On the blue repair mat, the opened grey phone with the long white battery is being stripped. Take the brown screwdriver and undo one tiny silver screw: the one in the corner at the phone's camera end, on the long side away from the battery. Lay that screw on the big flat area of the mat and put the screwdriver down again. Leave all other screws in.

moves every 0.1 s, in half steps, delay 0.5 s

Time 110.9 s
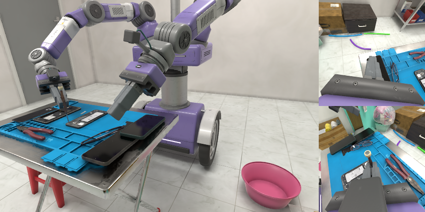C520 R421546395553554435423500436007e425472483 L473536343441564450435500576000e551470426

R501492497
R501496497500506500500
R499500498497514499500
R497500499497524499500
R497500499500534500500
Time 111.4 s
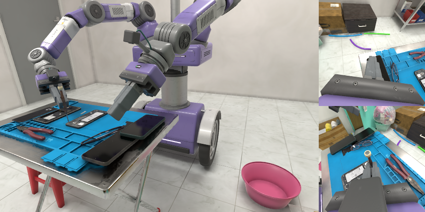C520 R421546395553555436423500436007e425472483 L473536343442564451435500576000e551470426

R499496498500546500500
R500498500500554500500e461462544
R502500503500546500500
R503500505502534499500
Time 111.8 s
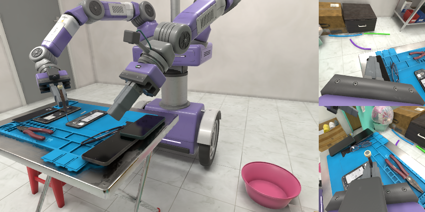C520 R421545394550554433420500440007e424468483 L473536343442564451436500576000e551470426

R503500501502528499500e503486501
R503502501501526502500
R500502500501528502500
R499500498500534500500
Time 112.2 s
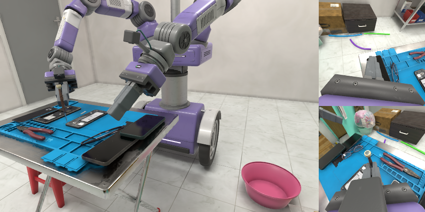C520 R421545394526554420405500469007e419458489 L473536343441564451436500576000e551470426

R497500499500544500500
R497500499501552502500
R497500499501556502500
R497500499500560500500e594492451
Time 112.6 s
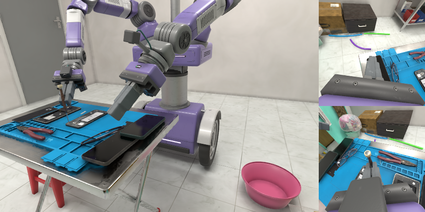C520 R422545395508554416400501491007e419455490 L473536343442564450435500576000e551470426

R497500499498564501500
R499500498499566503500e601514459
R503500498498566501500e569528471
R503500498500566500500e537542480
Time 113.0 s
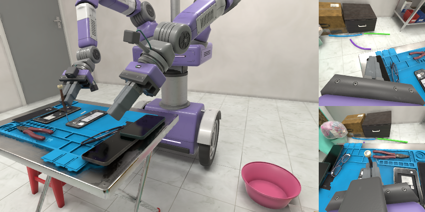C520 R422545394482555418402500522007e434448480 L473536343442564450435500576000e551470426

R502504499500566500500
R503504501499562498500
R503504501499552498500
R501504502502542499500
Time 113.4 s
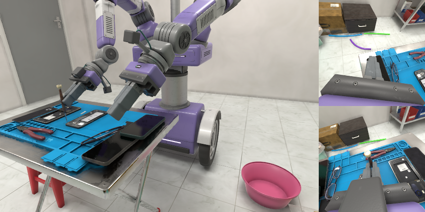C520 R421545394447554434422500562007e454449470 L473536343442564451435500576000e551470426

R501504502500530500500
R500502500500518500500
R497500499500508500500
hold
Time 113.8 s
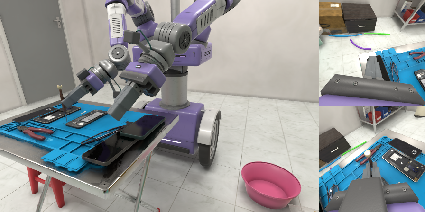C520 R422545394423554466460500591007e462460466 L473536343442564450435500576000e551470426

R500502500
R500504500
hold
hold
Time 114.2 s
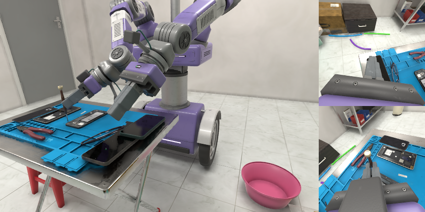C520 R422546394417554485482500598007e466472465 L473536343442564451435500576000e551470426

hold
R500506500
R500510500499500498500
R500510500499494498500
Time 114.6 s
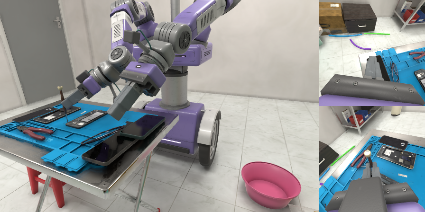C520 R422546394417554486483500599007e466473465 L473536343441564450435500576000e551470426

R501510502501488497500
R501510502501480497500
R501510502501474497500
R501510502501470497500
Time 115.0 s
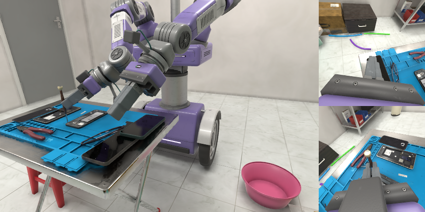C520 R422546394417554486483500599007e466473465 L473536343441564450435500576000e551470426

R501510502501466497500
R499510503502462496500
R500510504503462498500
R500510504502464499500
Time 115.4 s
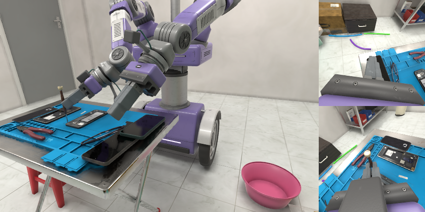C520 R422546394418554479475500597007e465468465 L473536343441564450435500576000e551470426

R500510504502464499500
R499510503503462498500
R499510503503462498500
R500510504503462498500
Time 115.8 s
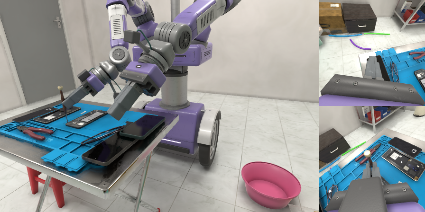C520 R422546394426554460452501588007e462458466 L473536343441564450436500576000e551470426

R500512504503462498500
R500512504503464498500
R500512504503464498500
R500512504503462498500
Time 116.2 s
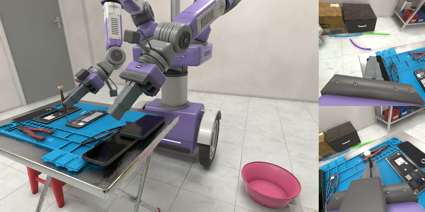C520 R422546394439553441430500572007e457452468 L473536343441564450436500576000e551470426

R500512504503462498500
R499512503504462500500
R501512502504462500500
R502512503503462498500
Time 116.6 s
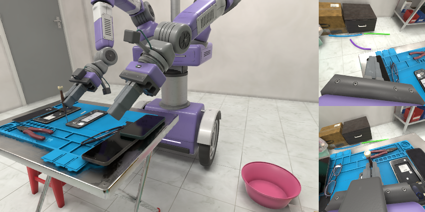C520 R421546395457553427414500550007e447449473 L473536343441564450436500576000e551470426

R502512503503462498500
R502512503504462500500
R502512503504462500500
R502510503502468499500
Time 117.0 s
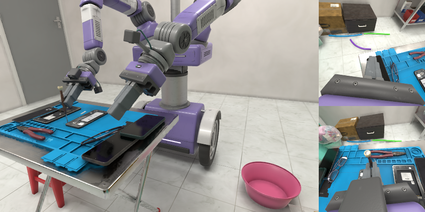C520 R421546395479553418403500525007e434450479 L473536343441564450436500576000e551470426

R495508503501474502500e466540532
R495508503501476502500e488522512
R495508503503474501500e507510489
R497510502503468501500
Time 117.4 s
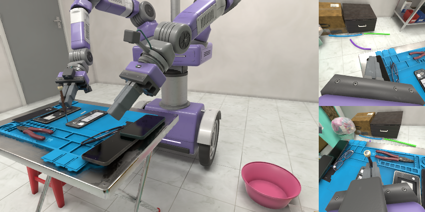C520 R421546394502554416400500497007e421455488 L473536343441564450436500576000e551470426

R498510501504464502500
R498510501504464502500
R499510503504466502500
R499510503502470503500
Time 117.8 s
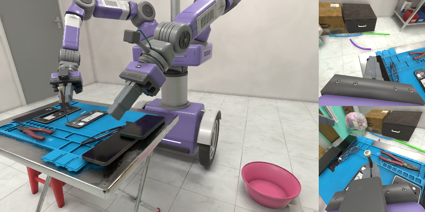C520 R421547394520553418403500476007e413462495 L473536343441564450436500576000e551470426

R499510503502478503500
R501510502504484502500
R501510502504490502500
hold
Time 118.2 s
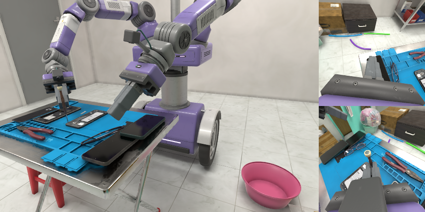C520 R421547394540553426412500453007e419465489 L473536343442564450435500576000e551470426

hold
R501502502
R500496500
R500494500
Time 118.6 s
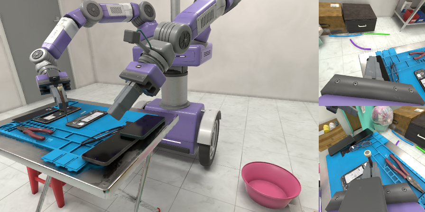C520 R421547394552554434422500438007e422472485 L473536343442564450435500576000e551470426

R500494500
R500498500499506498500
R499500498497514499500
R498498501497524499500
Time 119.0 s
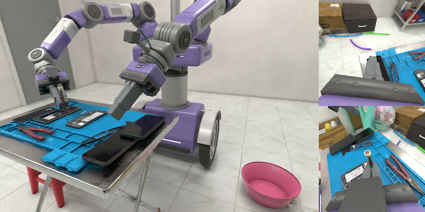C520 R421547394553555435423500436007e423473485 L473536343442564450435500576000e551470426

R500498500500534500500
R500500500500542500500e469460537
R500500500500546500500
R498498501500542500500
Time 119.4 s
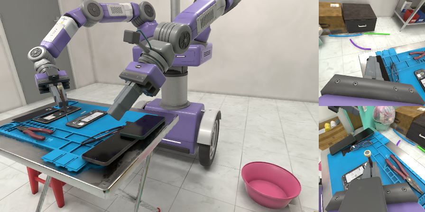C520 R421546394552555435422500438007e423471485 L473536343442564451435500576000e551470426

R501500502500530500500e466516544
R504500502500518500500
R505500501500516500500e502492499
R503502501502516499500
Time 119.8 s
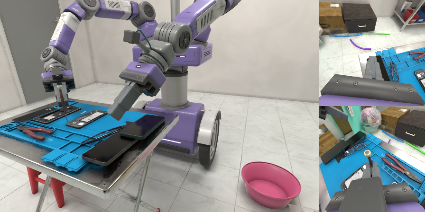C520 R421546394535554423409500458007e418462490 L473536343441564451436500576000e551470426

R497502499501518502500
R496498498499518503500
R497498499500518500500
R498500501500518500500
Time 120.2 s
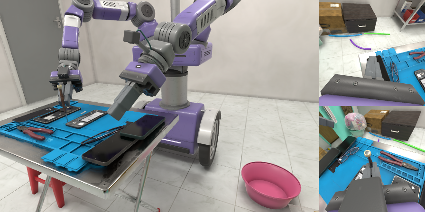C520 R421545394516554417402500481007e411463499 L473536343442564451436500576000e551470426

R500500500500528500500
R501500497500542500500
R499500498500554500500
R500502500501562502500
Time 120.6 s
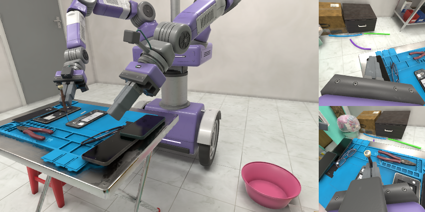C520 R421545394505554416400500494007e416457493 L473536343441564451435500576000e551470426

R500502500501566502500
R500500500501570502500e598508449
R500500500500572500500e580524459
R503502498500574500500
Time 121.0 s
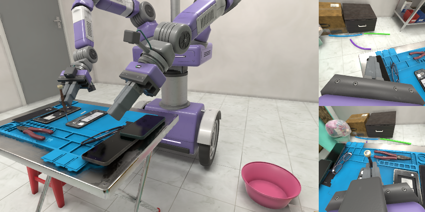C520 R421545394488554417401501515007e427451485 L473536343442564450435500576000e552470426

R506504499500570500500
R506504499499564498500
R503504501501556497500
R503504501502544499500
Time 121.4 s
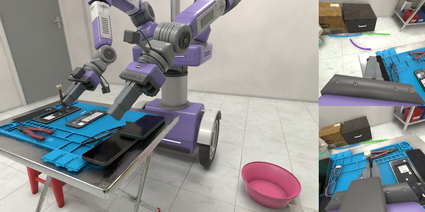C520 R421545394451554432419500559007e447449472 L473536343442564451435500576000e551470426

R501504502500530500500
R500502500498518501500
R500502500498510501500
hold
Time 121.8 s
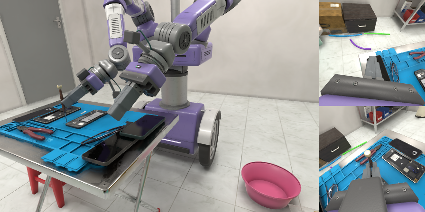C520 R421546394425553461453500588007e460460466 L473536343442564451435500576000e551470426

R500502500
R499502498
hold
R500502500
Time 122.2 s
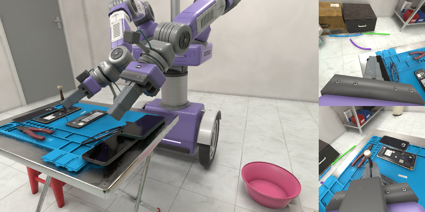C520 R422546394417554485482500598007e465472465 L473536343442564450435500576000e551470426

hold
hold
R500500500
R500496500
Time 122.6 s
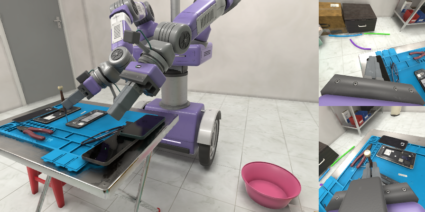C520 R422547394417554486484500599007e466474465 L473536343442564450435500576000e551470426

hold
R502498499
hold
R500502500
R500502500
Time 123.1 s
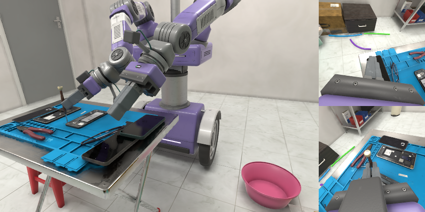C520 R422547394417554486484500599007e466474465 L473536343442564451435500576000e551470426

R500504500
hold
hold
hold
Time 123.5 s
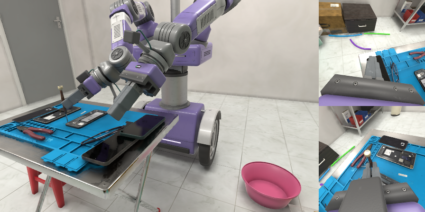C520 R422546394417554486484500599007e466473465 L473536343442564451435500576000e551470426

hold
R500508500501500497500
R500510500501498497500
R501510502501494497500
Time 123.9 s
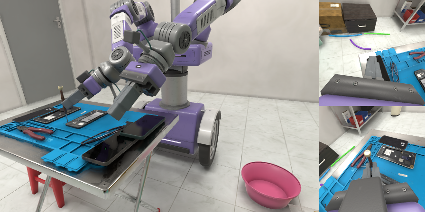C520 R422546394417554486484500599007e466474465 L473536343441564450435500576000e551470426

R501510502501488497500
R501510502501482497500
R501510502501474497500
R502510503502468496500
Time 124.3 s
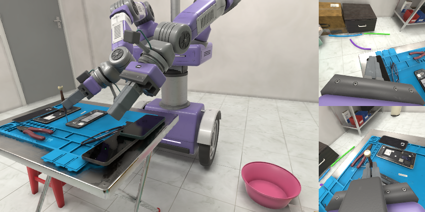C520 R422547394417554486484500599007e466474465 L473536343442564450435500576000e551470426

R500510504502464496500
R500510504502464496500
R500510504502464496500
R500510504502464496500
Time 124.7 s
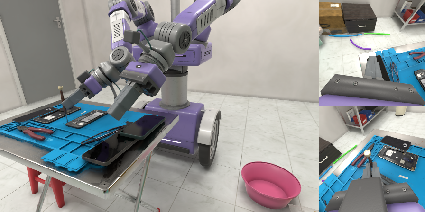C520 R422547394418554479476500597007e464469465 L473536343441564450435500576000e551470426

R500510504503464498500
R500512504503464498500
R500512504502462496500
R499512505502462496500
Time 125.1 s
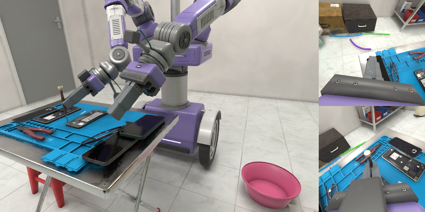C520 R422547394426554460452500588007e460458466 L473536343441564450436500576000e551470426

R499512505503462498500
R500512504503464498500
R500512504503464498500
R500512504503462498500
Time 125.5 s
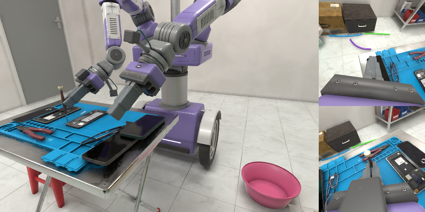C520 R422547394439554441430500572007e455452469 L473536343441564450436500576000e551470426

R500512504503462498500
R500512504503462498500
R499512503504462500500
R499512503504462500500
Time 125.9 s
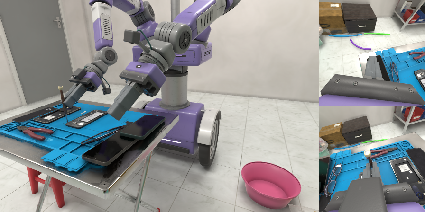C520 R422547395458554427413500550007e445449473 L473536343441564450436500576000e551470426

R500512504503462498500
R500512504503462498500
R504514502503464498500
R509516504503468498500e436574564
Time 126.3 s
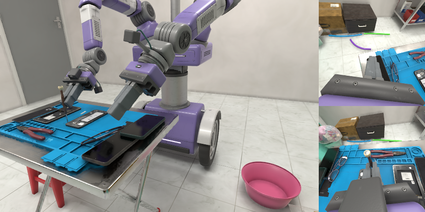C520 R421547395479553418403500525007e432450480 L473536343441564450436500576000e551470426

R498510504503478501500e445576563
R487508501501486502500e474542534
R488508503501484502500
R494510501503476501500
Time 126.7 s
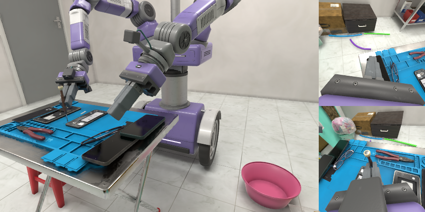C520 R421547395500554416400500500007e419456490 L473536343441564450436500576000e551470426

R499508503503468501500
R498508501504464502500
R498508501504464502500
R500508500503466501500
